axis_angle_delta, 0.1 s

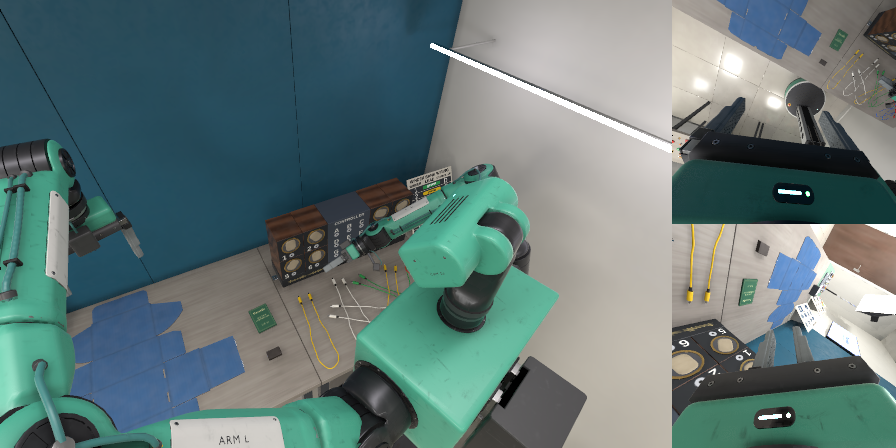R 547 -155 284, 35 82 -46, -43 58 70, 26. L 528 397 780, 0 0 -100, 0 -100 0, 110. Base. Camera -34 391 1283, 50 -50 -70, -70 -71 1

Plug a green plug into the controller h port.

right position: 0.3 -1.0 -1.0; rotation: 0.25 0.59 -0.77 9.7
left position: 0.0 0.0 0.0; rotation: 0.39 -0.92 0.04 0.1
